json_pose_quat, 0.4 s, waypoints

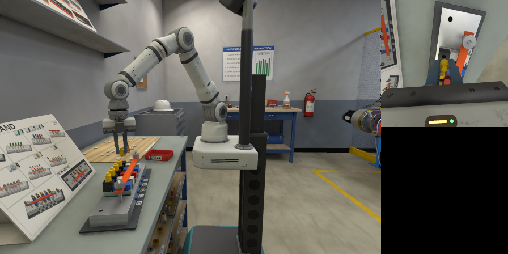R 419 398 131, 0 0 -100, -90 -43 0, 17. Base. Camera 89 1102 347, 9 -98 -18, -100 -9 -2
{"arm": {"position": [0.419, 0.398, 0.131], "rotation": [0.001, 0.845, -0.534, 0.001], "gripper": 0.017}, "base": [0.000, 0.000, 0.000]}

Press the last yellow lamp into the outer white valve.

{"arm": {"position": [0.420, 0.398, 0.128], "rotation": [0.000, 0.845, -0.534, 0.000], "gripper": 0.007}}
